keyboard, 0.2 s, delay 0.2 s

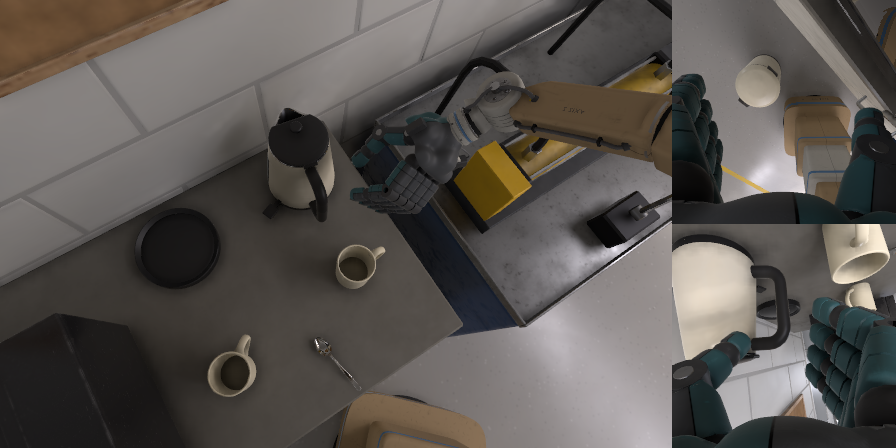R 102 730 322, -74 62 -25, 19 -16 -97, 66, tips 0 -52 181, 43 40 184, 14 40 184, -14 40 184, -43 40 184. L -358 806 -491, 0 100 0, 22 0 97, 156, tips 0 97 180, 43 -93 183, 14 -93 183, -14 -93 183, -43 -93 183. Camera 932, 5 95 30, 100 -5 0

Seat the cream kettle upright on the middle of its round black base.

R> a12 f10 s7 i3 e3 j2 x15 thumb 0 1 -2 index 0 -3 -1 middle 0 -3 -1 ring 0 -3 -1 little 0 -3 -1
